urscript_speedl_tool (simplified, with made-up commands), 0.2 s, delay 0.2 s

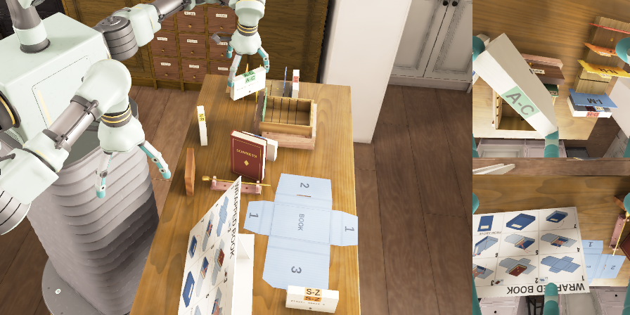R -236 749 686, 0 100 0, 61 0 79, 142, tips 0 -82 147, 71 41 147, -71 41 147. L 16 866 1226, -9 99 12, -55 -15 82, 135, tips 0 74 146, 66 -38 146, -66 -37 146. Base. Camera 1098, 0 72 69, 100 0 0

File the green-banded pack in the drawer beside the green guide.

right: speedl(in_tool([0.000, 0.000, 0.000, 0.00, 0.00, 0.00]), a=5)
right: rq_move(0)
right: set_thumb([0.000, 0.000, 0.000])
right: set_index([0.000, 0.000, 0.000])
right: set_middle([0.000, 0.000, 0.000])
left: speedl(in_tool([-0.050, -0.031, -0.002, 0.01, -0.19, 1.09]), a=5)
left: rq_move(39)
left: set_thumb([0.000, 0.000, 0.000])
left: set_index([-0.007, 0.001, 0.001])
left: set_middle([0.008, 0.001, 0.000])
set_base([0.000, 0.000, 0.00])
